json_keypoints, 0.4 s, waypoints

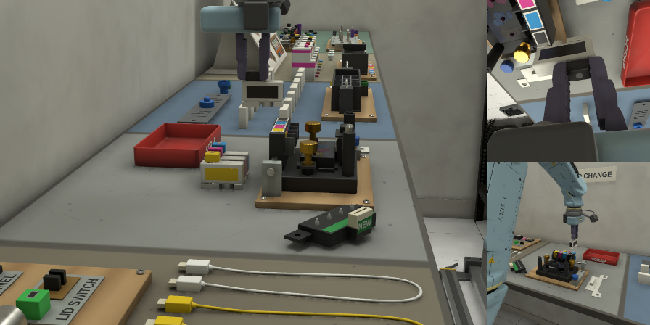R 520 -10 998, -1 0 -100, 100 0 -1, 18. Base. Camera 406 961 1141, 13 -95 -27, -99 -14 -1
{"arm": {"points": [520.8, -10.0, 1118.2, 501.4, -10.1, 998.3, 538.9, -10.1, 998.1]}, "base": [0.0, 0.0, 0.000]}

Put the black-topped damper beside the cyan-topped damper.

{"arm": {"points": [565.0, -11.3, 1054.7, 555.4, -11.5, 934.7, 575.4, -11.6, 934.8]}, "base": [0.0, -0.5, 0.000]}
